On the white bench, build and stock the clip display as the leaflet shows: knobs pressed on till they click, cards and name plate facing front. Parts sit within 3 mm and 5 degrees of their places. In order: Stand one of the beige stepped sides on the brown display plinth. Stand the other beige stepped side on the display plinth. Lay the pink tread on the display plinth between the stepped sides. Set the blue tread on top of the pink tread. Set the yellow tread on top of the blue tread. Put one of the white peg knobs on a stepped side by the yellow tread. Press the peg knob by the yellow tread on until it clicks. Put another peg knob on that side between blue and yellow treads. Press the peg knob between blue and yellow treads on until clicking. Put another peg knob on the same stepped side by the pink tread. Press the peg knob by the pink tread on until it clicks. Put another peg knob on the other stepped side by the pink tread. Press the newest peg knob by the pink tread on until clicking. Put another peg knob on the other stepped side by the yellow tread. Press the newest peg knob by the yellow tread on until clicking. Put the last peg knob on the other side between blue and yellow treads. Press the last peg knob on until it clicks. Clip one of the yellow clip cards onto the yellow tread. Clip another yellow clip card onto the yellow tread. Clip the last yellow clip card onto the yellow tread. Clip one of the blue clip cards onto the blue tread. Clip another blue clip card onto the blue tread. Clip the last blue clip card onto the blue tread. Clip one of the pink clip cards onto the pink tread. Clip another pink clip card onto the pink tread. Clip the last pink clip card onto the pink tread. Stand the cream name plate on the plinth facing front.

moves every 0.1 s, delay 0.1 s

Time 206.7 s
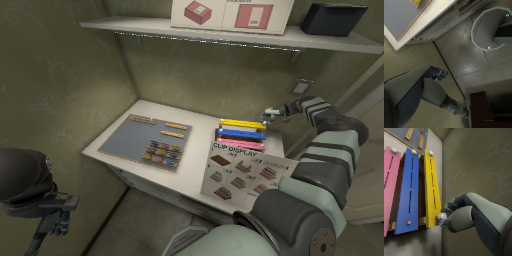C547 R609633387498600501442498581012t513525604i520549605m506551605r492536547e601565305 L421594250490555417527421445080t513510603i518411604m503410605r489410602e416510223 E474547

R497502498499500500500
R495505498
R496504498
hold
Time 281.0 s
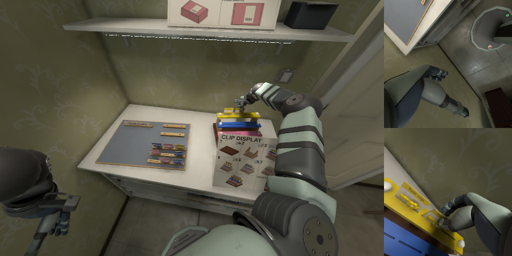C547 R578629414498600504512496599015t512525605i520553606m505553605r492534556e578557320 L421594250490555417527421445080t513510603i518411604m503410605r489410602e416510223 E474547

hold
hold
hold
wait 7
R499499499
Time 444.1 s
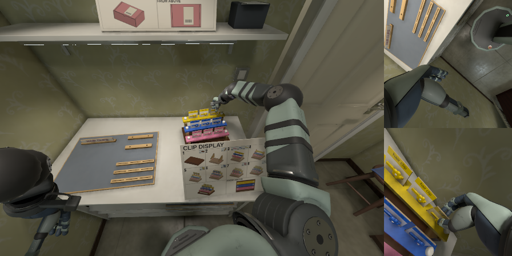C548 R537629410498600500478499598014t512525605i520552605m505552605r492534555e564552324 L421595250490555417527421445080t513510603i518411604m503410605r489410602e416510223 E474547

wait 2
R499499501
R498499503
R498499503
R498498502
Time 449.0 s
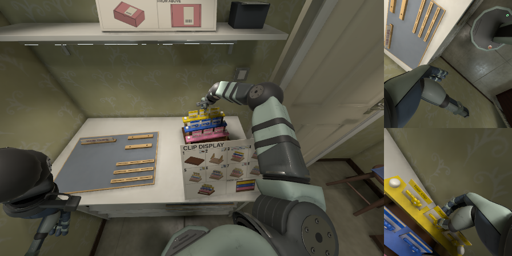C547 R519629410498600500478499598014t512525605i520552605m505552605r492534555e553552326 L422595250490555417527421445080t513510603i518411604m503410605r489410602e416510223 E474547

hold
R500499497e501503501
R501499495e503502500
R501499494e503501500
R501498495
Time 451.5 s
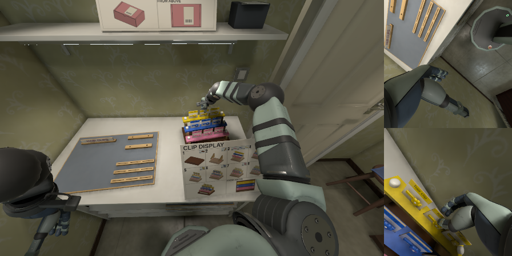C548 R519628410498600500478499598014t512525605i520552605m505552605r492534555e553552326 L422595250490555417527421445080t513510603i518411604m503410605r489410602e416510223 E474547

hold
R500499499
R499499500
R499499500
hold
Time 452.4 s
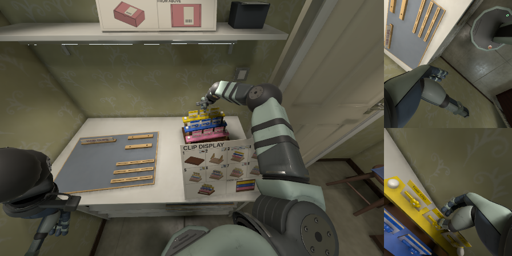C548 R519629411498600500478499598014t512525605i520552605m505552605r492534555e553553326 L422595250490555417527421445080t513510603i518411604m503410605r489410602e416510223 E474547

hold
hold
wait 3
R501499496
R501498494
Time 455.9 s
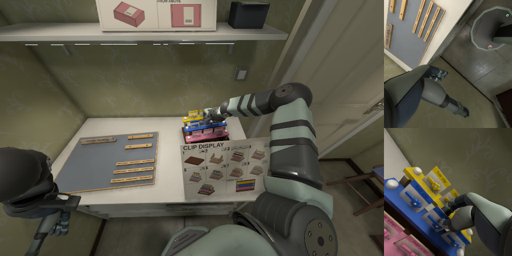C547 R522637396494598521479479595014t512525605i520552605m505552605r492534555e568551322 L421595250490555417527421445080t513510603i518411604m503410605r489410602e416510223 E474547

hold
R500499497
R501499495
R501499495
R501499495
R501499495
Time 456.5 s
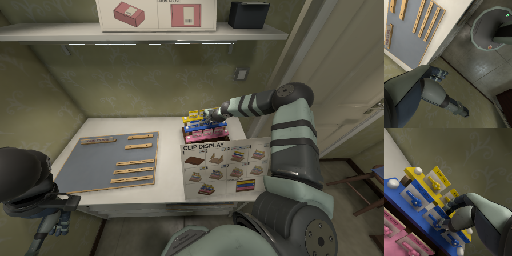C547 R522637395494598521479478595014t512525605i520552605m505552605r492534555e569550322 L421595250490555417527421445080t513510603i518411604m503410605r489410602e416510223 E474547

R501499495
R501499495e503502500
R500499496e503503500
R499499498
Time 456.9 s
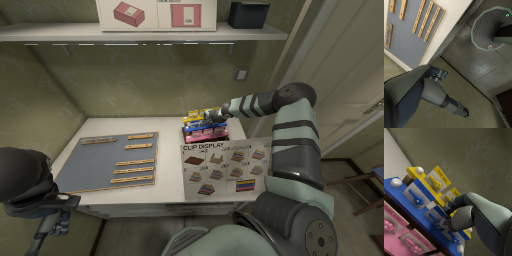C547 R523637393494598521479478595014t512525605i520552605m505552605r492534555e571551321 L421595250490555417527421445080t513510603i518411604m503410605r489410602e416510223 E474547

R499499501
R499499503
R499499503
R499499503
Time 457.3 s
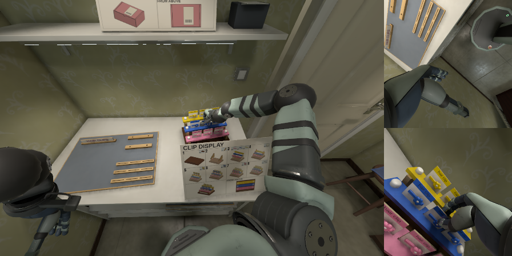C547 R522637394494598521479479595014t512525605i520552605m505552605r492534555e570551322 L421595250490555417527421445080t513510603i518411604m503410605r489410602e416510223 E474547

R499499502
R499499501
R499498501
R499498501
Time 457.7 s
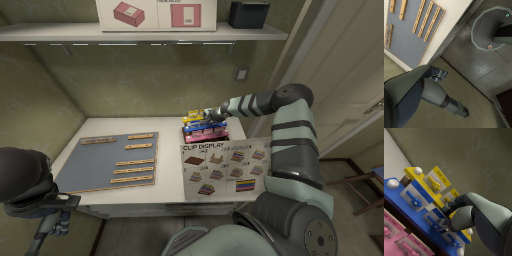C547 R522637396494598520479479595014t512525605i520552605m505552605r492534555e569551322 L421595250490555417527421445080t513510603i518411604m503410605r489410602e416510223 E474547

R500499501
R500499500
hold
hold
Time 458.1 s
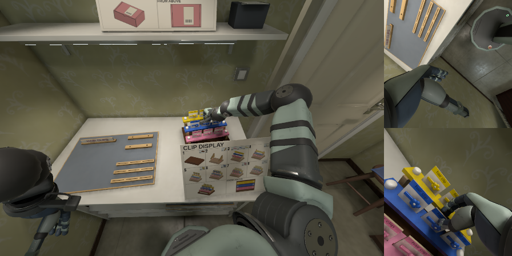C547 R522637396494598521479479595014t512525605i520552605m505552605r492534555e569551322 L421595250490555417527421445080t513510603i518411604m503410605r489410602e416510223 E474547

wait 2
R500499499
R500499500
R499499500
R499499500
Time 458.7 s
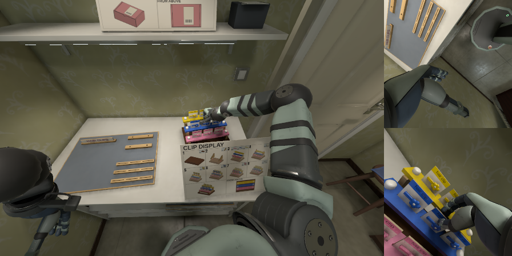C547 R522637397494598521479478595014t512525605i520552605m505552605r492534555e568551323 L421595250490555417527421445080t513510603i518411604m503410605r489410602e416510223 E474547

hold
hold
R500499499
hold
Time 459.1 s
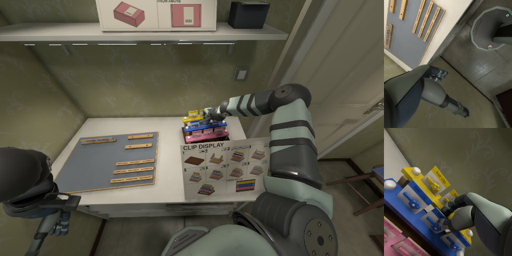C547 R522637397494598521479478595014t512525605i520552605m505552605r492534555e568551323 L421595250490555417527421445080t513510603i518411604m503410605r489410602e416510223 E474547

hold
hold
hold
hold
R500499498
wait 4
R499499499
hold
hold
R500498499
hold
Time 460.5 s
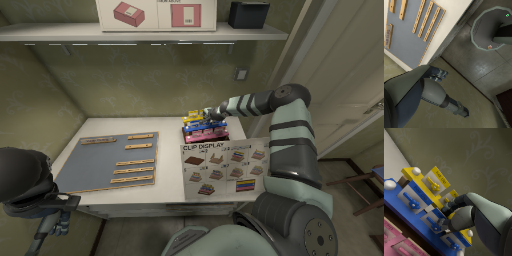C547 R522637397494598521479479595014t512525605i520552605m505552605r492534555e568551323 L421595250490555417527421445080t513510603i518411604m503410605r489410602e416510223 E474547

hold
hold
R501499496
R501498494
R501489495
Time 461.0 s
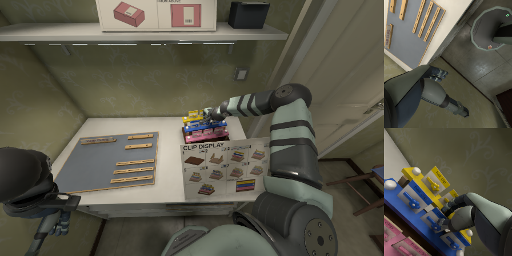C548 R522637396494598521479479595014t512525605i520552605m505552605r492534555e569551322 L421595250490555417527421445080t513510603i518411604m503410605r489410602e416510223 E474547

R498479497
R487477495
R473479493
R461483491501500500500
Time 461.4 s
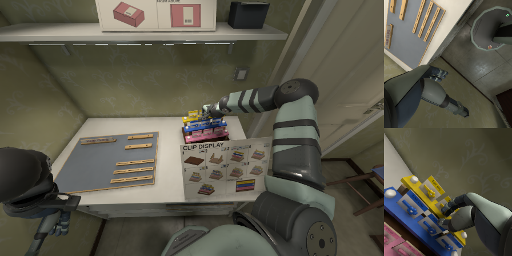C547 R516628395493598521479478595014t512525605i520552605m505552605r492534555e566546321 L421595250490555417527421445080t513510603i518411604m503410605r489410602e416510223 E474547

R459491491
R473504493
R490513497
R500510499
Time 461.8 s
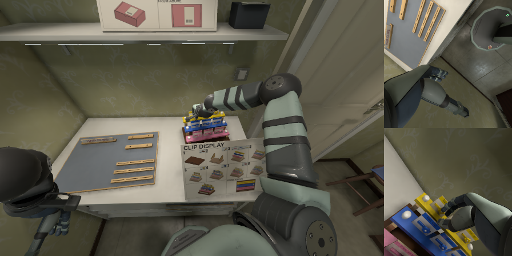C547 R505629392494598521479478595014t512525605i520552605m505552605r492534555e558545323 L422595250490555417527421445080t513510603i518411604m503410605r489410602e417510223 E474547

R502503499
hold
hold
hold
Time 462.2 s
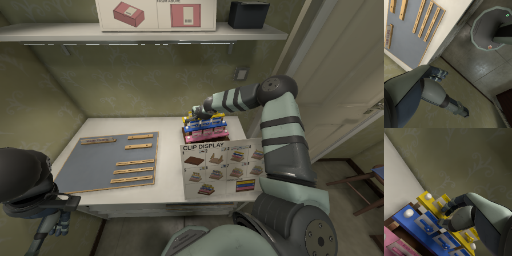C547 R505630392494597521479478595014t512525605i520552605m505552605r492534555e557546323 L421595250490555417527421445080t513510603i518411604m503410605r489410602e416510223 E474547

hold
hold
hold
hold
R500506498
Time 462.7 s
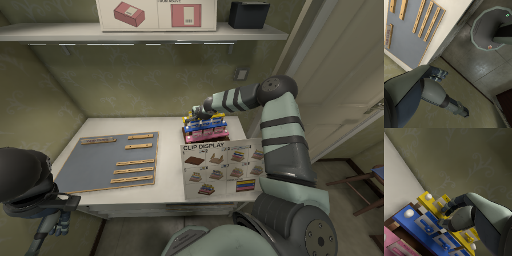C547 R505630392494598521479478595014t512525605i520552605m505552605r492534555e557546323 L421595250490555417527421445080t513510603i518411604m503410605r489410602e416510223 E474547

R500514498499501499500
R500516499
R500513500
R500507499
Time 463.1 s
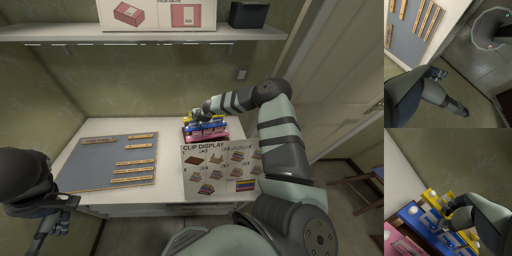C547 R505636392495598520480479596014t512525605i520552605m505552605r492534555e555549325 L421595250490555417527421445080t513510603i518411604m503410605r489410602e416510223 E474547

hold
hold
hold
hold
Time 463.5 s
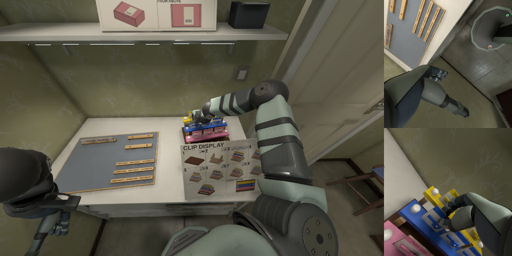C547 R505637392495598520480479596014t512525605i520552605m505552605r492534555e554550325 L421595250490555417527421445080t513510603i518411604m503410605r489410602e416510223 E474547

hold
hold
hold
R501499499
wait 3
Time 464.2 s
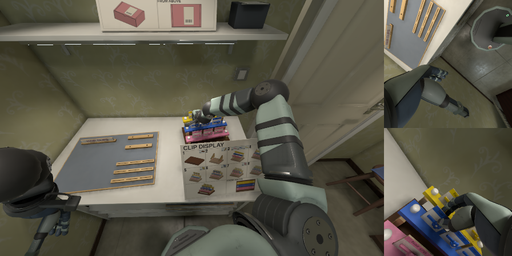C547 R505637392495598520480479596014t512525605i520552605m505552605r492534555e555550325 L421595250490555417527421445080t513510603i518411604m503410605r489410602e416510223 E474547

R500499498
R501500496
R501499495
R501499495
R501499495
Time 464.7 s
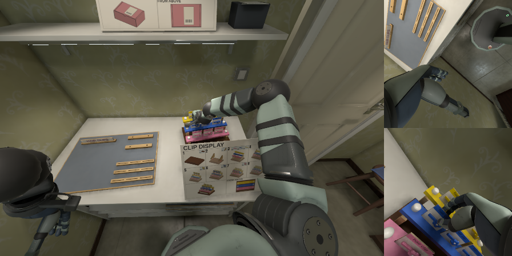C547 R505637391495598520480479596014t512525605i520552605m505552605r492534555e555549325 L421595250490555417527421445080t513510603i518411604m503410605r489410602e416510223 E474547

R501499495
R501499495
R501499496
R500499499
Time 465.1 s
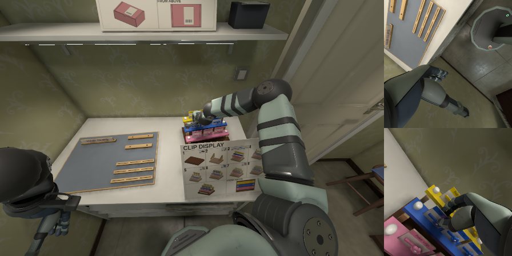C547 R505637390495598520480479596014t512525605i520552605m505552605r492534555e556549325 L421595250490555417527421445080t513510603i518411604m503410605r489410602e416510223 E474547

R499499501
R499499502
R499499503
R499499503
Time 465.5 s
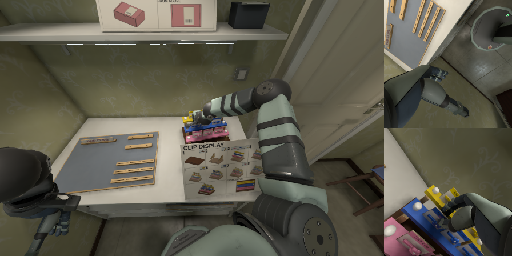C547 R505637391495598520480479596014t512525605i520552605m505552605r492534555e555549325 L421595250490555417527421445080t513510603i518411604m503410605r489410602e416510223 E474547

R499499502
R500499502
R500500502
hold
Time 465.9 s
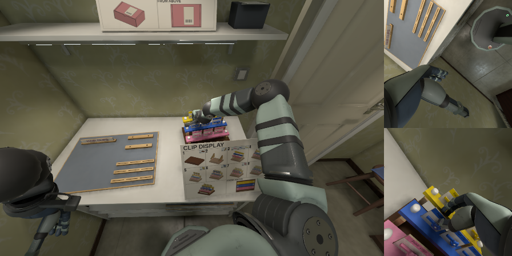C547 R505637392495598520480479596014t512525605i520552605m505552605r492534555e554550325 L421595250490555417527421445080t513510603i518411604m503410605r489410602e416510223 E474547

R499499500
Re502504501
hold
hold
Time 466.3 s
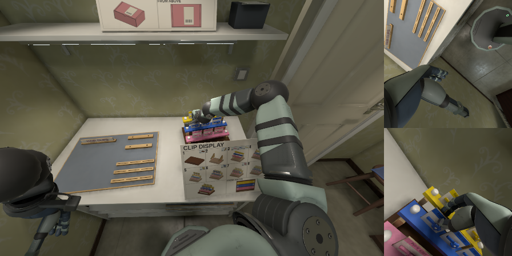C547 R505637393495598520480479596014t512525605i520552605m505552605r492534555e555551325 L422595250490555417527421445080t513510603i518411604m503410605r489410602e416510223 E474547

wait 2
R500499499
R500499500
hold
R500499500
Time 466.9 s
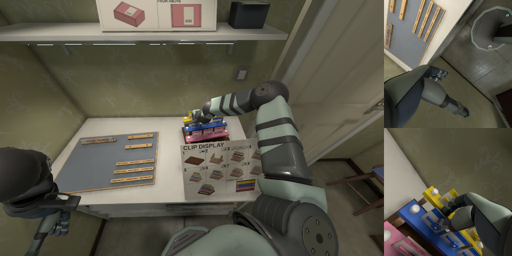C547 R505637393495598520480479596014t512525605i520552605m505552605r492534555e555551325 L421595250490555417527421445080t513510603i518411604m503410605r489410602e416510223 E474547

R500499500
hold
hold
hold
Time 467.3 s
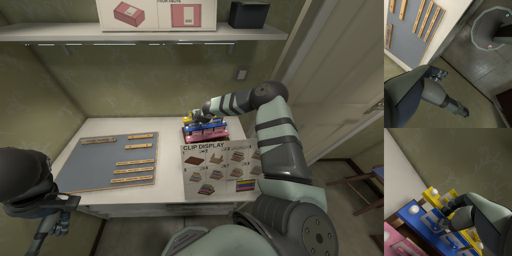C547 R504637393495598520480479596014t512525605i520552605m505552605r492534555e555551325 L421595250490555417527421445080t513510603i518411604m503410605r489410602e416510223 E474547

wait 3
R504501496
R507502494500501499500
R505492495
R502481497
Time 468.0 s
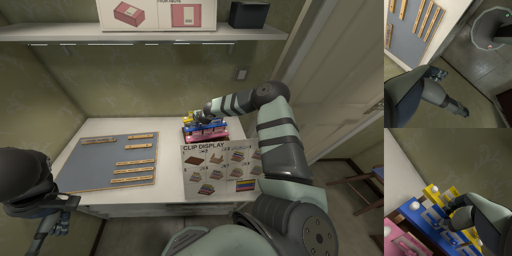C548 R506636392496598520480479596014t512525605i520552605m505552605r492534555e556549325 L421595250490555417527421445080t513510603i518411604m503410605r489410602e416510223 E474547

R503478498499496499500
R507481498498491498500
R512486498497487498500
R514491497496484498500
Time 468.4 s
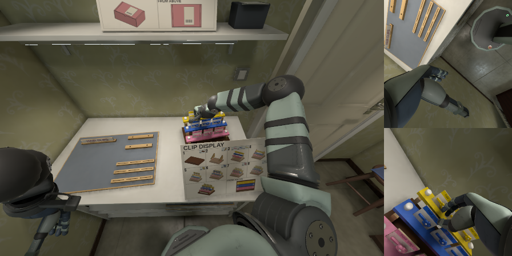C547 R509628392496598517468482593014t512525605i520552605m505552605r492534555e563545322 L422595250490555417527421445080t513510603i518411604m503410605r489410602e416510223 E474547

R515494497496483498500
R515494498497482498500
R515494497497482498500
R515493497496482497500
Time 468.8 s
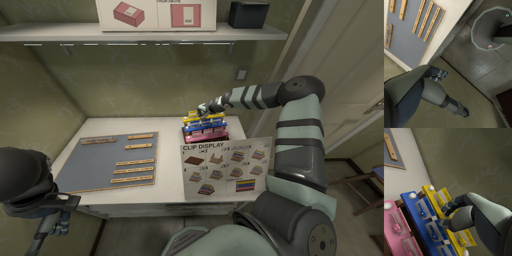C547 R516626390495599511444488582014t512525605i520552605m505552605r492534555e571544319 L421595250490555417527421445080t513510603i518411604m503410605r489410602e416510223 E474547

R514493497496483497500
R513493497497483497500
R514494497497482497500
R514494497497483497500
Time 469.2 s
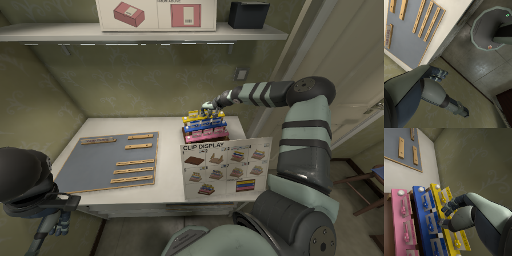C547 R522624390498600505423495564014t512525605i520552605m505552605r492534555e574544317 L421595250490555417527421445080t513510603i518411604m503410605r489410602e416510223 E474547

R514494496497483497500
R514494496497483497500
R513495496498482496500
R513495496499482496500
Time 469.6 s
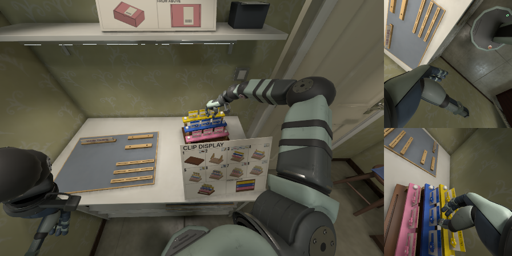C547 R529621388502600502409501541014t512525605i520552605m505552605r492534555e573544318 L421595250490555417527421445080t513510603i518411604m503410605r489410602e416510223 E474547

R513495496498483496500
R513495496498483496500
R514495496499482496500
R514495496499482496500
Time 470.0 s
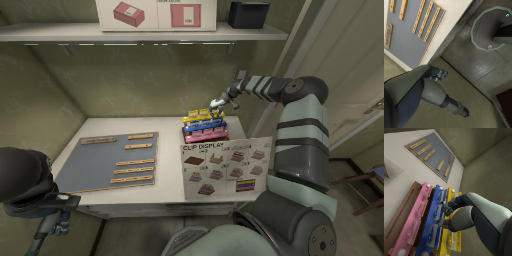C548 R535620387508600501401508515014t512525605i520552605m505552605r492534555e570545319 L421595250490555417527421445080t513510603i518411604m503410605r489410602e416510223 E474547

R513495496499482496500
R513495496500483495500
R513496495500483495500
R513495495500483496500
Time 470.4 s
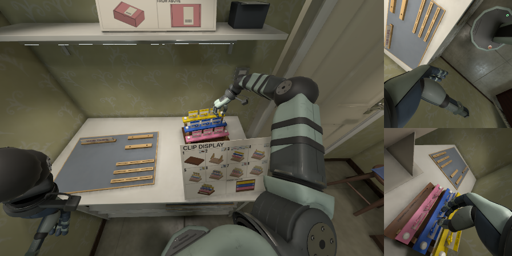C548 R542618386514599503402514488014t512525605i520552605m505552605r492534555e567546321 L421595250490555417527421445080t513510603i518411604m503410605r489410602e416510223 E474547

R513495496500483496500
R511496496500485496500
R508497496500489497500
R505498497500493498500
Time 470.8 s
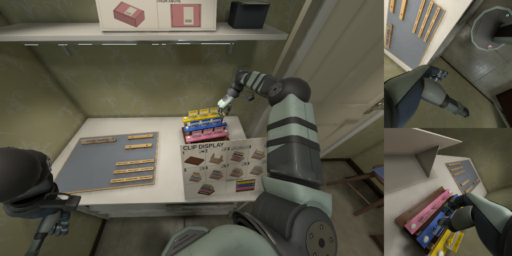C548 R547617385518598507408519467014t512525605i520552605m505552605r492534555e564547322 L421595250490555417527421445080t513510603i518411604m503410605r489410602e416510223 E474547

R503498497
R500499498500499500500
hold
R500499498
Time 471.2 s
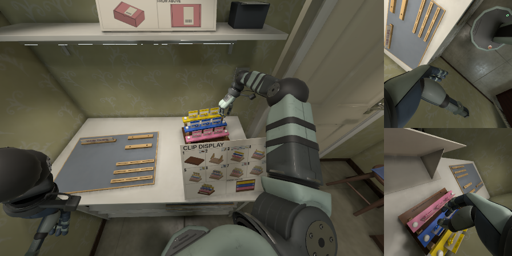C548 R548617385518598507409520463014t512525605i520552605m505552605r492534555e564547322 L421595250490555417527421445080t513510603i518411604m503410605r489410602e416510223 E474547

B500500501
B502503508
B506509522
B511515538
B514520552
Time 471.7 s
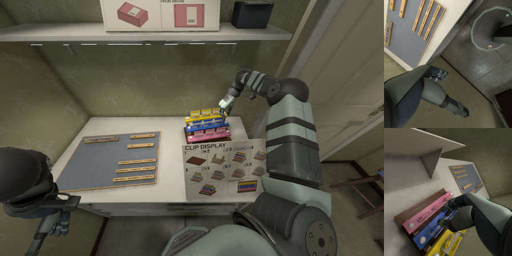C547 R547617385518598507409519464014t512525605i520552605m505552605r492534555e558547324 L420594250489555417528421445080t513510603i518411604m503410605r489410602e412510222 E474547

B517524561
B518527567
B518527568
R502498496500500500500 B517525565
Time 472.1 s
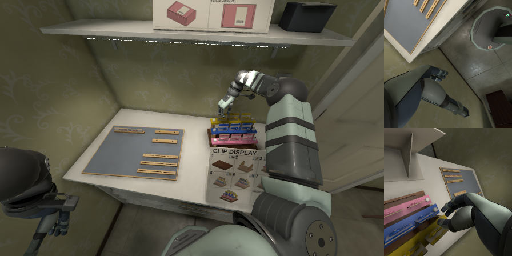C548 R547617385519598507409520463014t512525605i520552605m505552605r492534555e559547323 L421595250490555417527421445080t513510603i518411604m503410605r489410602e414510220 E474547

B515522558
B513519550
B510514536
B506508521
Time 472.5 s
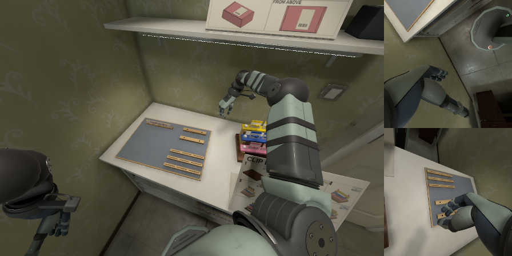C548 R548616385519598507409520463014t512525605i520552605m505552605r492534555e563547323 L422595250490555417527421445080t513510603i518411604m503410605r489410602e416510222 E474547

R503500499 B503504508
B507505505
B516510510
B526517518
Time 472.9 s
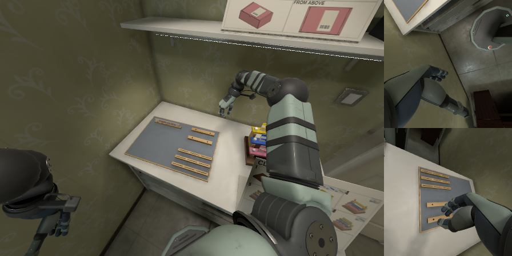C547 R547616385518598507409520463014t512525605i520552605m505552605r492534555e560548325 L421594250490555417527422444080t513510603i518411604m503410605r489410602e413510224 E474547

B534523524
B541529529
B546532532
B549534534
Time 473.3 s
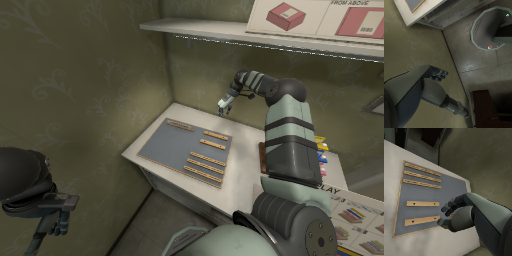C548 R547617385519598507409520463014t512525605i520552605m505552605r492534555e558548325 L420595250490555417527421445080t513510603i518411604m503410605r489410602e412510223 E474547

B549535535
B548535534
B545532532
B542529530
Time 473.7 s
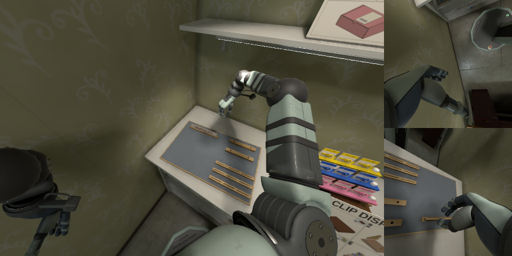C548 R548617385519598507409520463014t512525605i520552605m505552605r492534555e560547324 L421595250490555417527421445080t513510603i518411604m503410605r489410602e413510223 E474547

B536524525
B528519519
B519513514
B509506507
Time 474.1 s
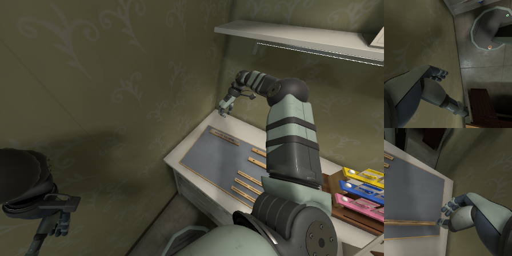C548 R549617384519598507409520463014t512525605i520552605m505552605r492534555e565547322 L422595249490555417527421445080t513510603i518411604m503410605r489410602e417510221 E474547

hold
hold
hold
hold
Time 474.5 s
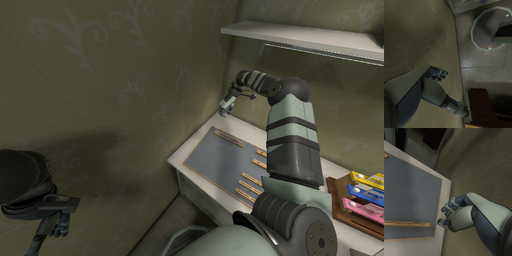C547 R548616385518598507409520463014t512525605i520552605m505552605r492534555e563547323 L421594250490555417527421444080t513510603i518411604m503410605r489410602e415510223 E474547

hold
hold
hold
hold
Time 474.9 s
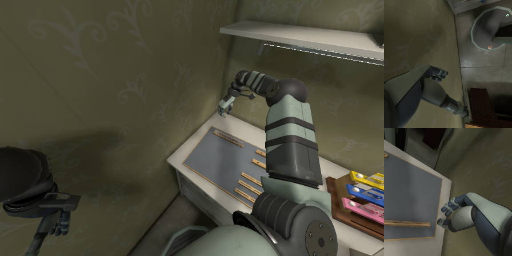C548 R548617385519598507409520463014t512525605i520552605m505552605r492534555e564548322 L421595250490555417527421445080t513510603i518411604m503410605r489410602e416510223 E474547

hold
Rt500499500i499498500m499499500
Rt500494500i498496498m499496498
Rt499492501i499496499
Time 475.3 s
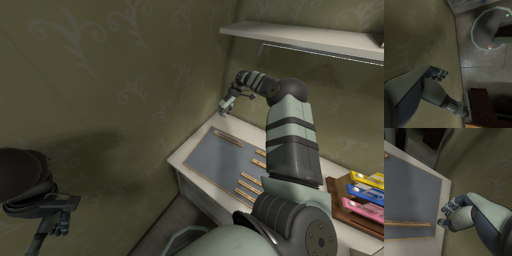C547 R548617385519598507409520463014t512525605i520551605m505552605r492534555e563548323 L421595250490555417527421445080t513510603i518411604m503410605r489410602e416510223 E474547

Rt499492500i499496498m499496498
Rt499492500i499497499m499496498
Rt499493500i499497499
Rt499492500m500497499
